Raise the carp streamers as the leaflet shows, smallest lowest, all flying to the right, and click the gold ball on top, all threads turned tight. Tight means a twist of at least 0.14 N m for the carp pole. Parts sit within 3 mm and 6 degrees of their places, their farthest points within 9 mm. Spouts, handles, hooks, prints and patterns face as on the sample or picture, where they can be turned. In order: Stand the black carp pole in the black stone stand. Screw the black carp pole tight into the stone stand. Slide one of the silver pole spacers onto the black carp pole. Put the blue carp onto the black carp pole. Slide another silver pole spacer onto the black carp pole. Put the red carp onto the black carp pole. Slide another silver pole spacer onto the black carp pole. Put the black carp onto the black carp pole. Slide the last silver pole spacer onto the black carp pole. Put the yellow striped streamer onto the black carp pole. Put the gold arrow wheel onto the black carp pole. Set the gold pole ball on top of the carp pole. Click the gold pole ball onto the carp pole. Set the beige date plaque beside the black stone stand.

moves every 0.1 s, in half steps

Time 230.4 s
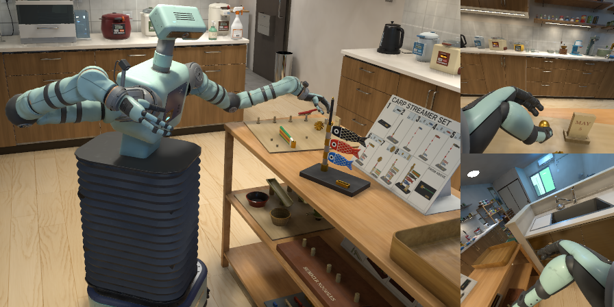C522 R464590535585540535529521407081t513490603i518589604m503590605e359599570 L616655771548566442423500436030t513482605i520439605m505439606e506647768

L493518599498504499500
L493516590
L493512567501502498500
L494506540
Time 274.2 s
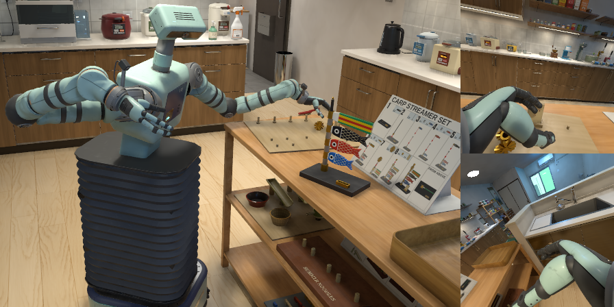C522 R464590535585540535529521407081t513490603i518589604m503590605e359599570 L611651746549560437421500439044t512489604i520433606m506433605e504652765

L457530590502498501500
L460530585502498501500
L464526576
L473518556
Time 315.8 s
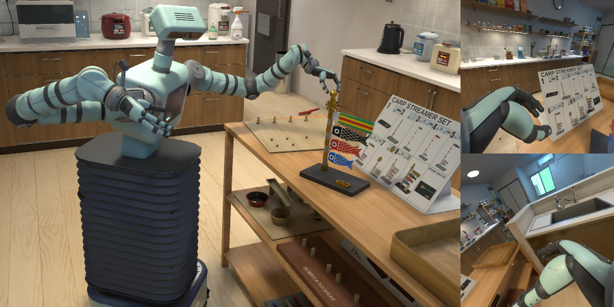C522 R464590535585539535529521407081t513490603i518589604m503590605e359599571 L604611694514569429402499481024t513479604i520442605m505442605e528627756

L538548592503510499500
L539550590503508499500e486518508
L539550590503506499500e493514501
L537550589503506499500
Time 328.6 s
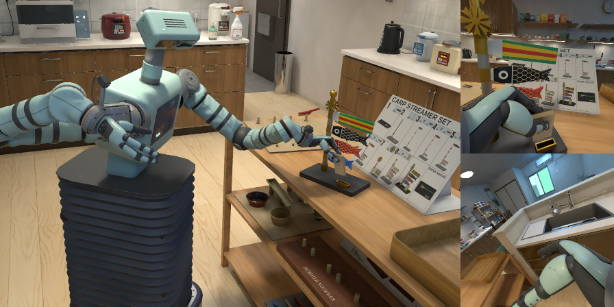C522 R461590494585540535529521407081t513490603i518589604m503590605e356599530 L597646613562563453432512427003t513471605i521456606m506454606e519654674

Li498506497m499506497
hold
hold
L501502498501498498500
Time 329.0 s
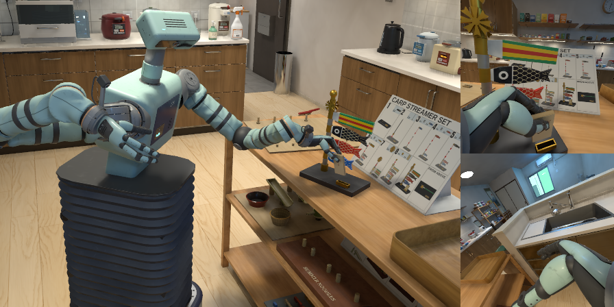C522 R461590494585540535529521407081t513490603i518589604m503590605e356599530 L597646613562563453432512427003t513471605i521456606m505454606e520654674

L505506496505496496500
L509512491506494494500
L512518486507492492500
L510516490506492494500
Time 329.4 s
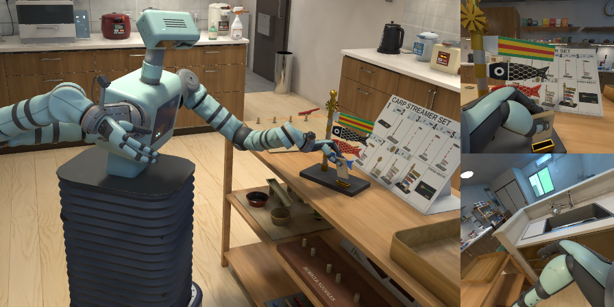C522 R461590494585540535529521407081t513490603i518589604m503590605e356599530 L599649611566563459436518425003t513471605i521456606m505454606e520653671

L503512495505496496500
L500510500
L498508503
L498502503
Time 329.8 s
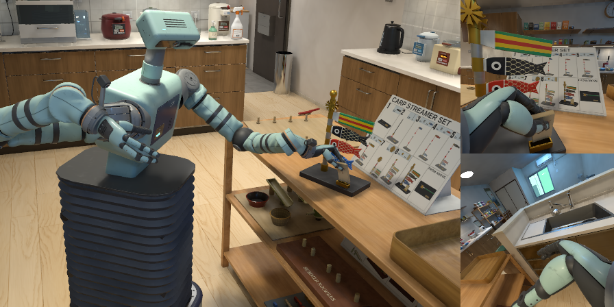C522 R461590494585540535529521407081t513490603i518589604m503590605e356599530 L600652610568562462438521424003t513471605i521456606m505454606e519654670

L496500503
L495498502
L495498502
L494498503
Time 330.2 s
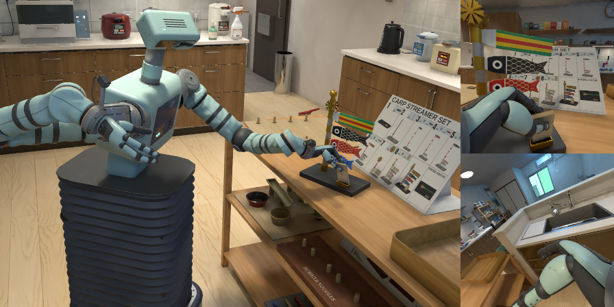C522 R461590494585540535529521407081t513490603i518589604m503590605e356599530 L599652610568562462438521424003t513471605i521456606m505454606e519654670

hold
L498498503498500503500
L503498504496500507500
L506498506494498510500
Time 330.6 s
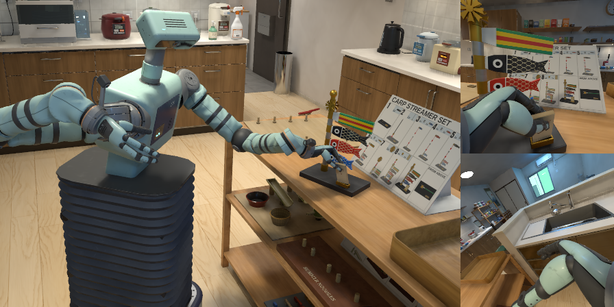C522 R461590494585540535529521407081t513490603i518589604m503590605e356599530 L599653610567563461438519424003t513471605i521456606m505454606e519654670

L508498507492498514500
L508498507494500515500e509488496
L510498508494500515500
L510500508491500516500
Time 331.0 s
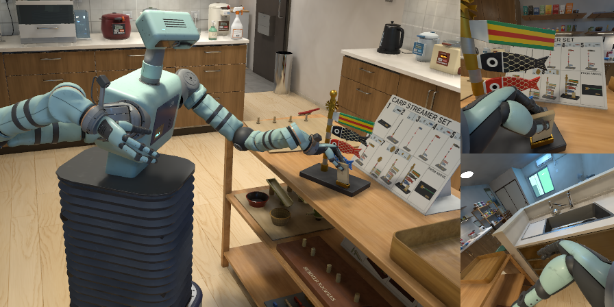C522 R461590494585539535529521407081t513490603i518589604m503590605e356599530 L601653611560568458437508423003t513471605i521456606m505454606e520652669

L510500508492500514500
L506500506496500511500
L504500505497502510500
L502502505
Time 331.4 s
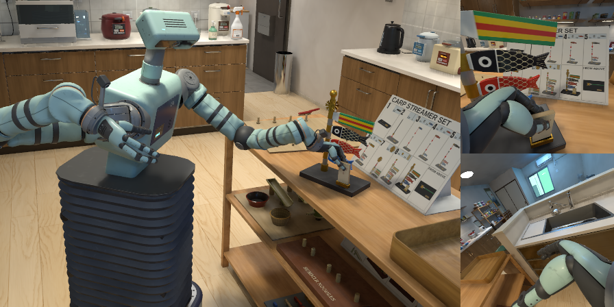C522 R461590494585539535529521407081t513490603i518589604m503590605e356599530 L603653612553572454436499423003t514471605i521456606m505454606e521651667

L503504504499500502500
hold
L501504503
hold
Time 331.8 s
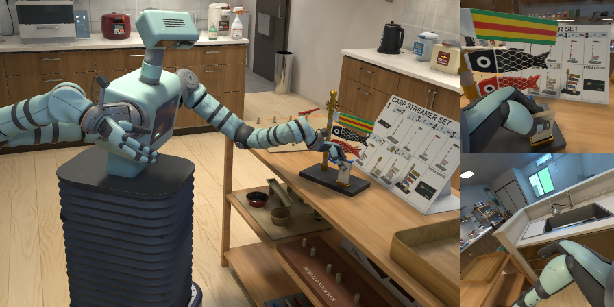C522 R461590494585539535529521407081t513490603i518589604m503590605e356599529 L603653612552572454436498423003t514471605i521456606m505454606e521650667

hold
L501494503
L499484502501500498500
L492476502503500490500
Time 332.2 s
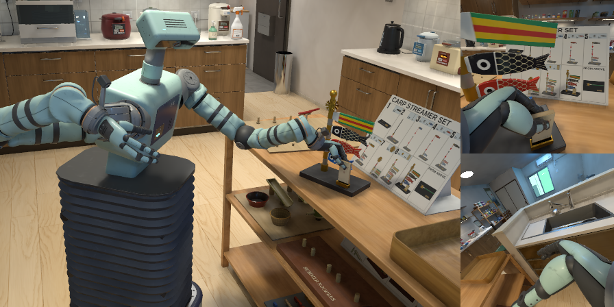C522 R462590494585540535529521407081t513490603i518589604m503590605e356599529 L603651612553571455436499423003t514471605i521456606m505454606e521650667

L481474505507498483500
L473476508511498476500
L471478507513500473500
L478486506510500478500
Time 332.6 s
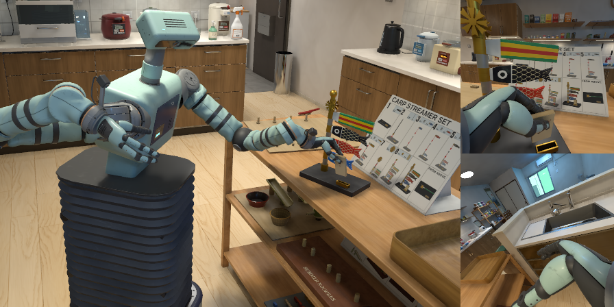C522 R461590494585539535529521407081t513490603i518589604m503590605e356599530 L598646613565565461438516424003t514471605i521456606m505454606e519653670

L486490504506500485500e500502516
hold
hold
L497498501
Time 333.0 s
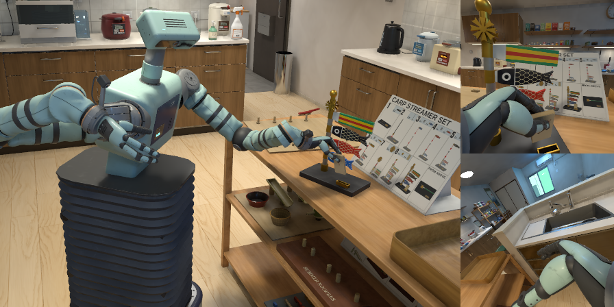C522 R462590494585540535529521407081t513490603i518589604m503590605e356599530 L597646613568562462439521424003t514471605i521456606m505454606e519654672

hold
hold
hold
L503502499501502498500
L507508495502502497500
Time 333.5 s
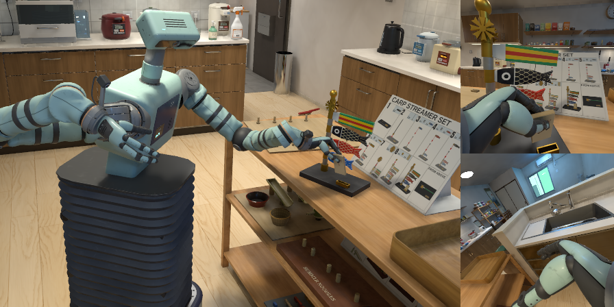C522 R461590494585540535529521407081t513490603i518589604m503590605e356599530 L597646613568562462438521424003t514471605i521456606m505454606e519654672

L512514491504500493500
L513516489506500494500
L509514491505502496500
L505512496t502482493i497507497m500505498
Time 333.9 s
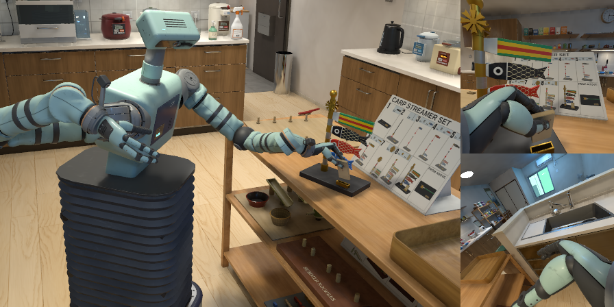C522 R462590494585540535529521407081t513490603i518589604m503590605e356599530 L600650610571561463439526425003t514471605i521456606m505454606e520653671

L500510500
L498506503
L496502503
hold
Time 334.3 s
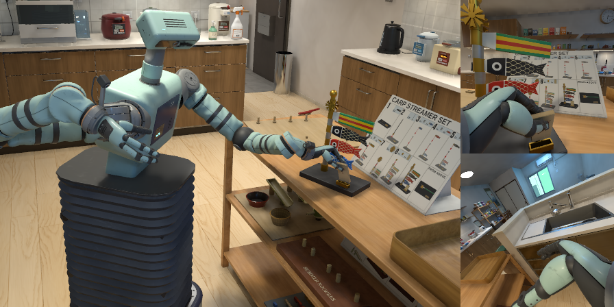C522 R461590494585540535529521407081t513490603i518589604m503590605e356599530 L600652610571560463439527426003t513471605i519456606m506454606e520653671

L495498502
L494498503
L494498503
hold
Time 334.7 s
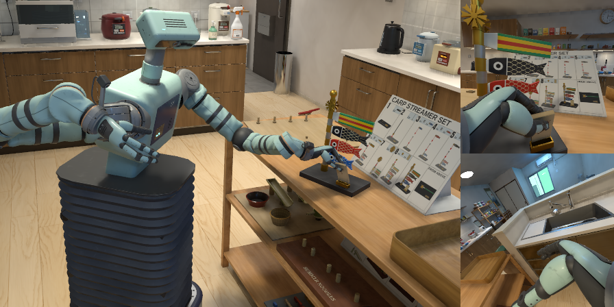C522 R461590494585540535529521407081t513490603i518589604m503590605e356599530 L599652610571560463439527426003t513470605i519456606m506454606e519654672

L498498503498498503500
L503498504496498507500
L506498506494500510500
L508498507493500512500
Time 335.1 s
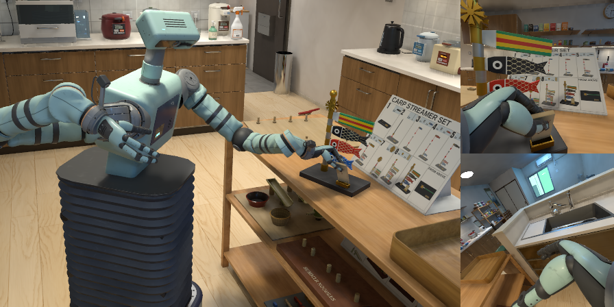C522 R461590494585539535529521407081t513490603i518589604m503590605e356599530 L600653611568563462438522425003t513470605i519456606m506454606e519654671

L510498508492500514500
L510500508493500517500
L510500508493500517500e509488496
L510500508494500515500
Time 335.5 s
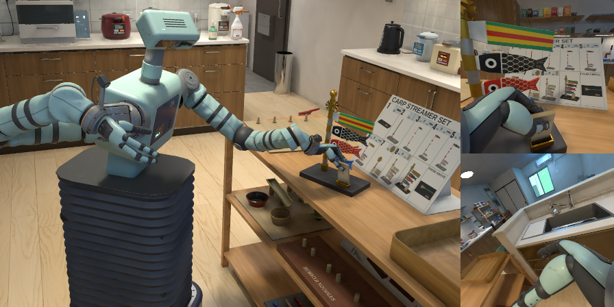C522 R461590494585539535529521407081t513490603i518589604m503590605e356599530 L602653611560568458436510424003t513470605i519456606m506454606e521652669

L507500508496500511500i499506497
L504500505495500509500
L503502504
L503504504
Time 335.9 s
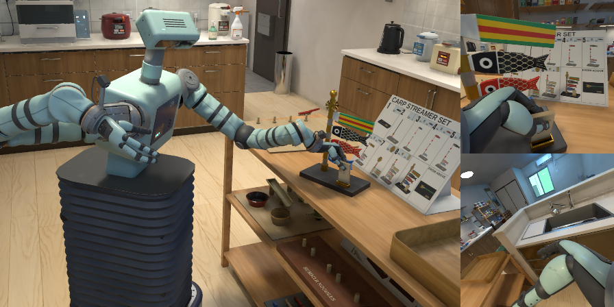C522 R461590494585539535529521407081t513490603i518589604m503590605e356599530 L603653612556570456436504424003t513470605i520456606m506454606e521651669

hold
L502506501
hold
hold
L502494501
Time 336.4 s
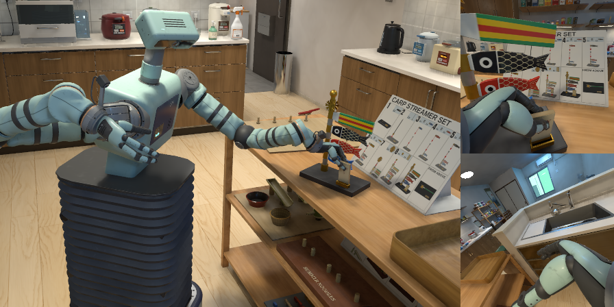C522 R461590494585539535529521407081t513490603i518589604m503590605e356599529 L603653612556570456436504424003t513470605i520456606m506454606e521651669

L501484503
L494478503504500493500
L481476505508500482500
L473476508512500475500
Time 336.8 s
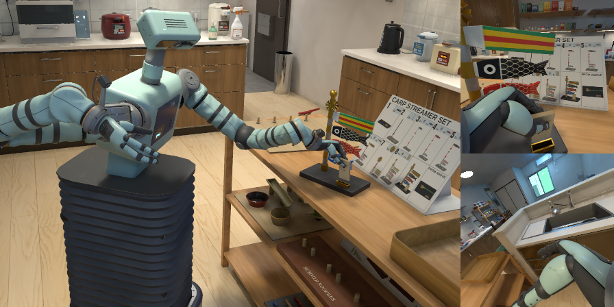C522 R462590494585540535529521407081t513490603i518589604m503590605e356599530 L602649612560568458436510424003t513470605i520456606m506454606e521651669

L473478508513500473500
L478484506510500478500i499505498m499506497
L486490504506500485500e501502514
L492494502
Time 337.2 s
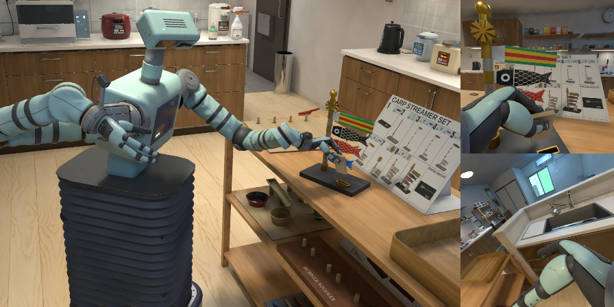C522 R461590494585539535529521407081t513490603i518589604m503590605e356599530 L598646613570561463439525425003t513470605i520456606m506454606e520654673

hold
hold
hold
L505508496
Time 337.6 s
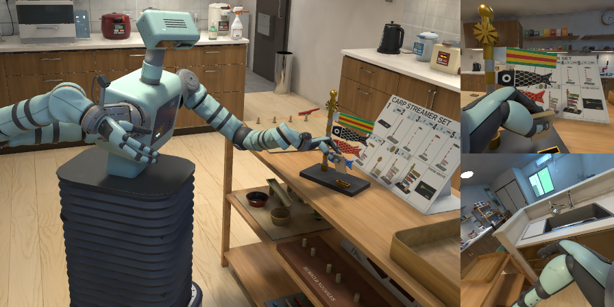C522 R461590494585540535529521407081t513490603i518589604m503590605e356599530 L597646613571560464439526425003t513470605i520456606m506454606e520654673

L513516489497498501500
L513520489496498503500
L509518491496498503500
L505514496
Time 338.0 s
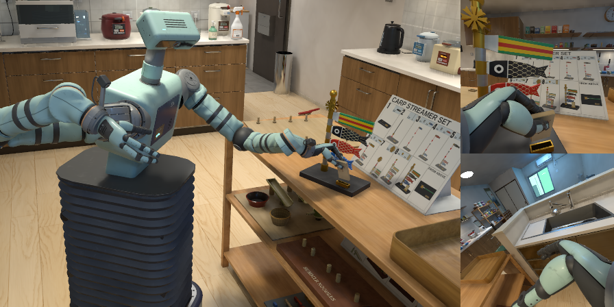C522 R462590494585540535529521407081t513490603i518589604m503590605e356599530 L600651610571561463440524424003t513470605i520456606m506454606e520653671

L500510500
L496506503
hold
L495498502
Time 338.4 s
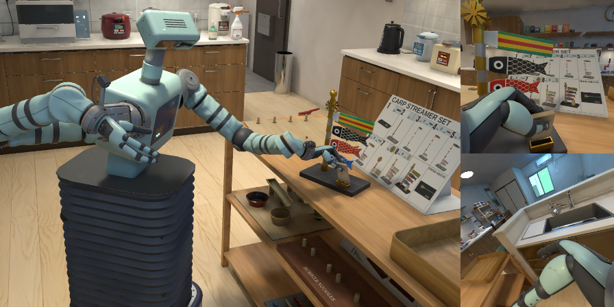C522 R461590494585540535529521407081t513490603i518589604m503590605e356599530 L600652610571561463440524424003t513470605i520456606m506454606e519654670

L493498501
L495498502
L496498503
L500498504498500503500
